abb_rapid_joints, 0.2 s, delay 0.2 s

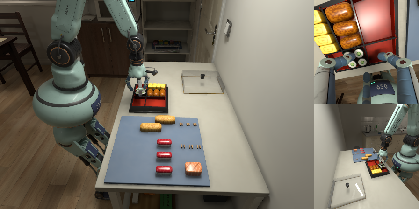R joints -2 12 139 -1 22 137, 303 10 74, 0 0 -100, -70 -71 0, 62, tips 0 -39 146, 34 19 147, -34 19 147. Torso joints 291. Base. Camera 424 -834 641, -2 79 -62, 100 3 0
MoveAbsJ [-1.8,12.0,138.7,-0.6,22.5,136.9], vmax, fine, tool0;
g_MoveTo 61.8;
Set_thumb [0.0,-38.7,146.4];
Set_index [33.9,19.3,146.7];
Set_middle [-33.8,19.4,146.6];
Set_torso [290.8];
Set_base [0.0,0.0,0.0];

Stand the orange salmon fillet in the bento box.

MoveAbsJ [10.5,16.6,130.2,3.2,26.6,115.2], vmax, fine, tool0;
g_MoveTo 62.4;
Set_thumb [0.0,-38.9,146.4];
Set_index [34.4,19.6,146.7];
Set_middle [-34.4,19.7,146.5];
Set_base [-0.1,0.1,0.0];
